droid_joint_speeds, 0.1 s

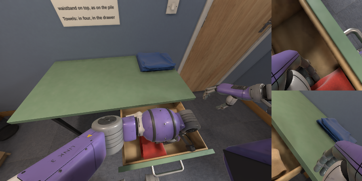R joints -35 65 60 118 -85 49 153, 374 -423 872, 8 3 -100, 90 42 9, 50, tips 15 14 124, 21 79 125, 4 80 126, -12 80 122. L joints 77 -19 -93 72 48 -96 6, 273 -164 696, -4 71 -71, -4 71 71, 50, tips 15 -13 124, 21 -80 125, 4 -78 124, -13 -80 122. Torso joints 370. Base. Head -9 49. Camera 181 -12 1246, 65 -10 -75, -15 -99 0

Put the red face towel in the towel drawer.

[0.00, 0.00, 0.00, 0.01, 0.00, 0.00, 0.01, 0.48, 0.000, 0.000, 0.000, 0.000, 0.000, 0.000, 0.000, 0.000, 0.000, 0.000, 0.000, 0.000, 0.01, 0.01, 0.02, 0.04, 0.01, -0.03, 0.01, 0.45, 0.000, 0.000, 0.000, 0.000, 0.000, 0.000, 0.000, 0.000, 0.000, 0.000, 0.000, 0.000, 0.000, 0.000, 0.000, 0.00, 0.00, 0.00]
